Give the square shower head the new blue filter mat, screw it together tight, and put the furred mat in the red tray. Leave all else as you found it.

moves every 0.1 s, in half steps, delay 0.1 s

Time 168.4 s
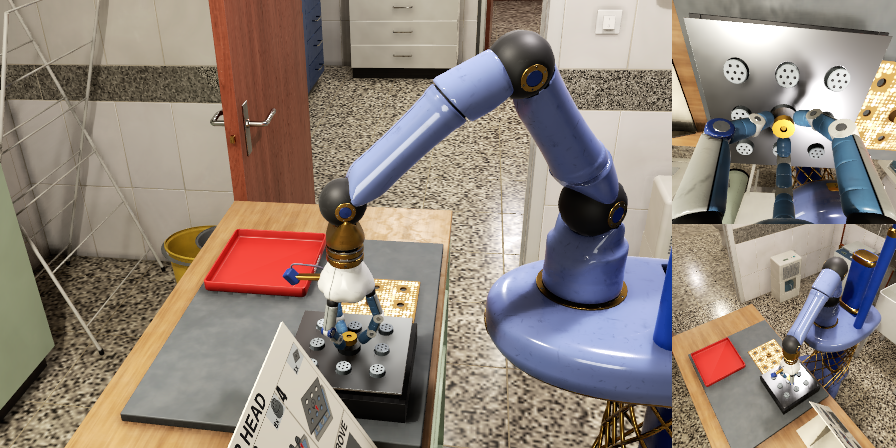C528 R496682488500600500551500586031t500477646i520511647m479512647e561571496

R500500500501378502500
R501500502500378500500
R499498503502378499500t500499501
R500498500500378500500
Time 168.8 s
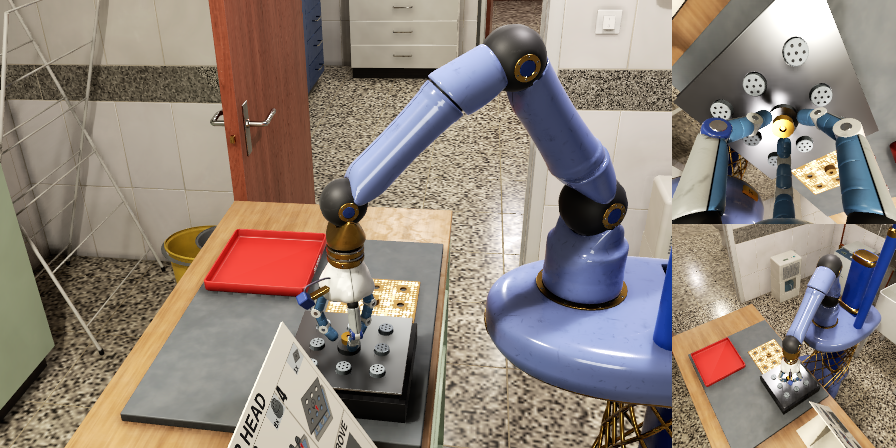C528 R496682488500600500466500594034t500476646i522513647m478513647e559570502

R500500500500378500500
R501500502500380500500
R500500500502380499500
R500500500502378499500
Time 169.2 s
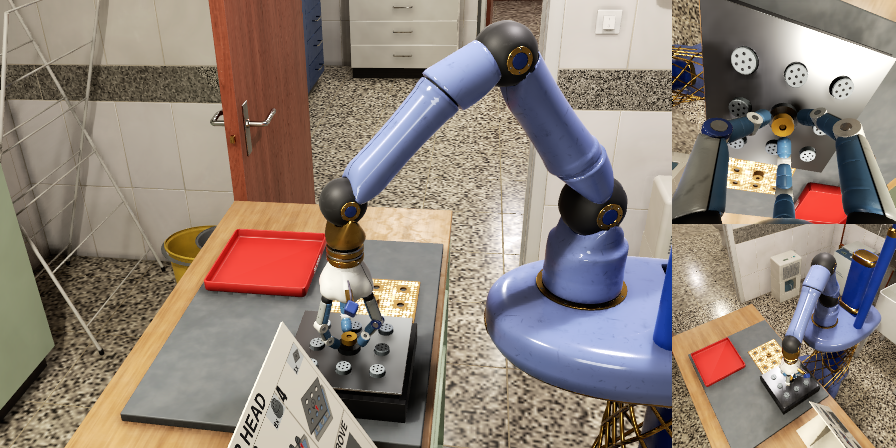C528 R496682488500600500406500533035t500475647i522513647m478513647e558570508

R500500500500378500500
R501500502500378500500
R501500502500378500500
R500500500500378500500e489506535
